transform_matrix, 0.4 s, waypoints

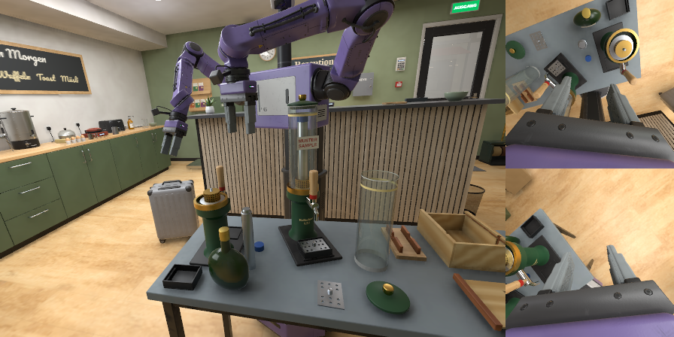R 506 -249 322, 45 1 -89, 0 -100 -1, 56. L 486 133 421, 0 0 -100, 0 -100 0, 60. Base. Camera 950 580 498, -71 -64 -29, -65 76 -7
right matrix: 0.894 -0.003 0.448 0.506 -0.008 -1.000 0.008 -0.249 0.448 -0.011 -0.894 0.322; gripper: 0.056
left matrix: 1.000 -0.003 0.003 0.486 -0.003 -1.000 -0.004 0.133 0.003 0.004 -1.000 0.421; gripper: 0.060
base: 0.000 0.000 0.000

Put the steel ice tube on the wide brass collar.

right matrix: 0.894 -0.003 0.448 0.507 -0.007 -1.000 0.006 -0.247 0.448 -0.009 -0.894 0.322
left matrix: 1.000 -0.003 0.003 0.486 -0.003 -1.000 -0.005 0.135 0.003 0.005 -1.000 0.421
base: 0.000 0.000 -0.045
